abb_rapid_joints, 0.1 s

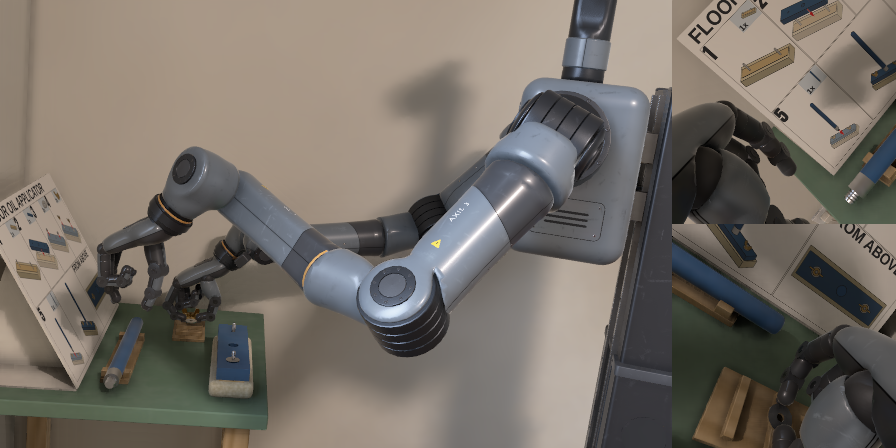R joints 35 16 -37 64 18 -50 28, 690 -102 21, 0 1 -100, 98 21 0, 7, tips 17 30 107, 25 61 109, 6 45 64, -14 42 57. L joints 24 38 -24 102 24 -76 38, 634 247 168, -1 -1 -100, -100 -7 1, 22, tips 17 -20 123, 26 -73 124, 6 -44 75, -13 -40 67. Torso joints 729. Base. Camera 93 1247 527, 23 -95 -19, -96 -26 11
T_ROB_R: MoveAbsJ [35.3,16.3,-37.5,64.4,18.2,-50.3,27.9], vmax, fine, tool0;
T_ROB_R: g_MoveTo 7.0;
T_ROB_R: Set_thumb [16.5,29.6,107.2];
T_ROB_R: Set_index [25.2,61.2,108.8];
T_ROB_R: Set_middle [5.6,44.9,63.8];
T_ROB_R: Set_ring [-13.5,42.3,56.6];
T_ROB_L: MoveAbsJ [24.0,37.6,-23.8,102.0,23.6,-76.2,38.4], vmax, fine, tool0;
T_ROB_L: g_MoveTo 21.6;
T_ROB_L: Set_thumb [16.9,-20.3,123.1];
T_ROB_L: Set_index [25.9,-72.9,124.4];
T_ROB_L: Set_middle [5.6,-44.0,75.2];
T_ROB_L: Set_ring [-13.1,-40.2,67.3];
Set_torso [728.9];
Set_base [0.0,0.0,0.0];

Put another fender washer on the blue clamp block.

T_ROB_R: MoveAbsJ [31.0,16.8,-37.1,74.9,12.9,-57.3,32.9], vmax, fine, tool0;
T_ROB_R: g_MoveTo 0.0;
T_ROB_R: Set_thumb [18.4,37.2,104.2];
T_ROB_R: Set_index [25.3,54.8,105.6];
T_ROB_R: Set_middle [5.6,45.3,63.5];
T_ROB_R: Set_ring [-13.4,42.2,56.6];
T_ROB_L: MoveAbsJ [23.9,37.7,-23.7,102.2,23.6,-76.2,38.4], vmax, fine, tool0;
T_ROB_L: g_MoveTo 21.9;
T_ROB_L: Set_thumb [17.0,-20.0,123.2];
T_ROB_L: Set_index [25.5,-73.0,124.4];
T_ROB_L: Set_middle [5.6,-44.0,75.4];
T_ROB_L: Set_ring [-13.0,-40.0,66.8];
